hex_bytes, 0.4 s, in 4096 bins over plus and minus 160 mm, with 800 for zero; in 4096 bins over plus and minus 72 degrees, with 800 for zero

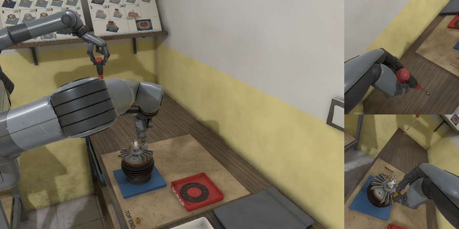R -113 498 867, -1 100 0, -27 -1 96, 0, tips 16 37 123, 24 57 125, 6 45 64, -13 42 58. L -343 339 1293, 0 100 0, -99 0 -12, 20, tips 16 -28 124, 25 -67 125, 6 -60 123, -14 -43 57. Base. Camera 738, -1 43 90, 100 2 0

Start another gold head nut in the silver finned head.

6AAAD1993801800784FFF800800800800800800800800800800800800800800800800800800F29800800800800800800800800800800800800800800801
